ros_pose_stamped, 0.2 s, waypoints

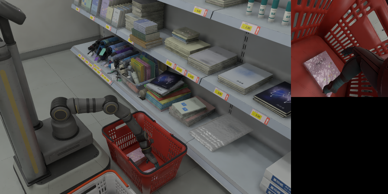R 448 -307 74, -7 -2 -100, 0 -100 2, 81, tips 13 -20 98, 18 98 99, 3 99 100. Base. Camera -279 -1176 1378, 51 66 -56, 79 -61 0
pose: {position: {x: 0.4484, y: -0.3070, z: 0.0741}, orientation: {x: 0.999, y: -0.001, z: -0.034, w: 0.010}}
gripper: {position: 0.0806}
thumb: {thumb_x: 0.0129, thumb_y: -0.0197, thumb_z: 0.0982}
index: {index_x: 0.0181, index_y: 0.0983, index_z: 0.0987}
middle: {middle_x: 0.0035, middle_y: 0.0994, middle_z: 0.0997}
base: {forward: 0.0000, left: 0.0000, turn_left: 0.000}

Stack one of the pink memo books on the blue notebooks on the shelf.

pose: {position: {x: 0.4486, y: -0.3070, z: 0.0741}, orientation: {x: 0.999, y: 0.000, z: -0.034, w: 0.010}}
thumb: {thumb_x: 0.0130, thumb_y: -0.0199, thumb_z: 0.0985}
index: {index_x: 0.0180, index_y: 0.0988, index_z: 0.0988}
middle: {middle_x: 0.0035, middle_y: 0.0991, middle_z: 0.1003}
base: {forward: 0.0000, left: -0.0007, turn_left: 0.000}
